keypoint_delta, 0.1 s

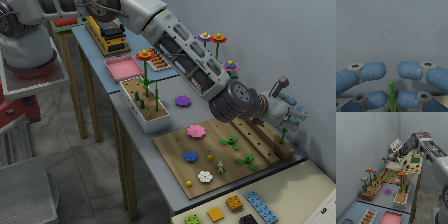R 348 582 698, 81 44 39, 43 1 -90, 11, tips 18 -13 131, 18 14 130, -18 13 131, -18 -14 131. Base. Camera 734, 0 64 77, 100 0 0

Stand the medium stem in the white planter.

R500500500503500494497500506t500503500i500495500m500495500r500505500
